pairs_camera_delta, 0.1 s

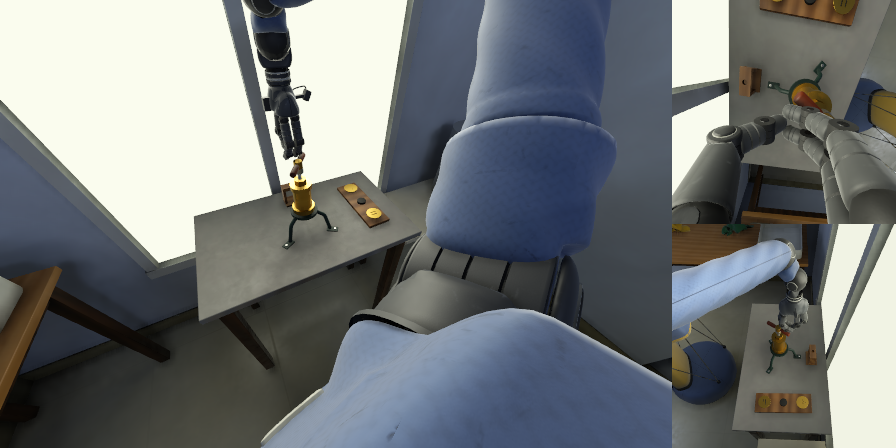R -140 -220 675, 0 71 70, 53 60 -60, 0, tips 0 -8 174, 15 7 176, -15 9 176. Base. Camera 607, 0 -70 -71

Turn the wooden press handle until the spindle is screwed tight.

position x=+46 y=-3 z=+5 rotation rx=+0.4 ry=+1.0 rz=+1.1 grip=+4 thumb thumb_x=+0 thumb_y=-6 thumb_z=+3 index index_x=+0 index_y=+5 index_z=+2 middle middle_x=+0 middle_y=+4 middle_z=+2 | base forward=+0 left=+0 turn_left=+0.0
